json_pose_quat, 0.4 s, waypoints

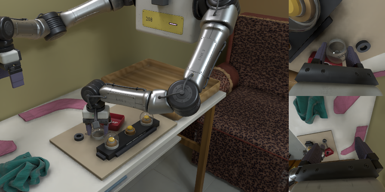R 645 -214 282, 0 0 -100, 0 -100 0, 94. L 441 -26 45, 0 0 -100, 63 -78 0, 54. Base. Camera 990 679 683, -67 -57 -48, -65 76 1
{"right": {"position": [0.645, -0.214, 0.282], "rotation": [0.000, 1.000, 0.000, 0.000], "gripper": 0.094}, "left": {"position": [0.441, -0.026, 0.045], "rotation": [0.001, -0.942, -0.335, 0.001], "gripper": 0.054}, "base": [0.000, 0.000, 0.000]}

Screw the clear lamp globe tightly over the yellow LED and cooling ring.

{"right": {"position": [0.646, -0.213, 0.282]}, "left": {"position": [0.428, -0.011, 0.105], "rotation": [0.000, -0.942, -0.336, 0.000], "gripper": 0.052}}
